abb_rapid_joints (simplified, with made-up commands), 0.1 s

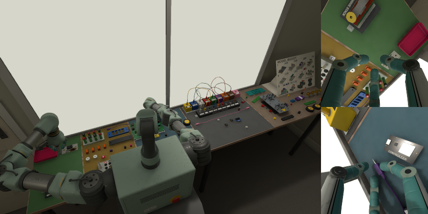R joints 68 7 -73 23 56 -96 -50, 687 -333 21, 16 -63 -76, -18 73 -65, 26, tips 0 -21 147, 18 10 147, -18 10 147. L joints 87 66 -82 106 122 -121 -30, 470 423 199, 6 16 -99, 34 93 17, 26, tips 0 21 147, 18 -10 146, -18 -10 147. Torso joints 427. Base. Camera -344 92 1099, 70 -25 -67, -36 -93 -2
T_ROB_R: MoveAbsJ [67.9,6.6,-73.5,22.9,56.1,-95.7,-49.6], v10, fine, tool0;
T_ROB_R: g_MoveTo 25.9;
T_ROB_R: Set_thumb [0.0,-21.4,147.0];
T_ROB_R: Set_index [18.1,10.3,146.7];
T_ROB_R: Set_middle [-18.0,10.1,146.5];
T_ROB_L: MoveAbsJ [87.1,65.7,-82.4,105.6,122.1,-121.3,-29.5], v10, fine, tool0;
T_ROB_L: g_MoveTo 26.3;
T_ROB_L: Set_thumb [0.0,21.4,146.6];
T_ROB_L: Set_index [18.2,-10.3,146.5];
T_ROB_L: Set_middle [-18.3,-10.5,146.6];
Set_torso [427.3];
Set_base [0.0,0.0,0.0];

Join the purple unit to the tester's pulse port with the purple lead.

T_ROB_R: MoveAbsJ [66.8,7.6,-73.4,25.4,56.1,-96.6,-47.9], v100, fine, tool0;
T_ROB_R: g_MoveTo 25.8;
T_ROB_R: Set_index [18.4,10.0,146.6];
T_ROB_R: Set_middle [-18.2,10.4,146.6];
T_ROB_L: MoveAbsJ [87.1,65.6,-82.4,105.6,122.1,-121.3,-29.5], v10, fine, tool0;
T_ROB_L: Set_thumb [0.0,21.5,146.6];
T_ROB_L: Set_index [18.3,-10.3,146.4];
T_ROB_L: Set_middle [-18.5,-10.5,146.6];
Set_base [0.0,0.1,0.0];
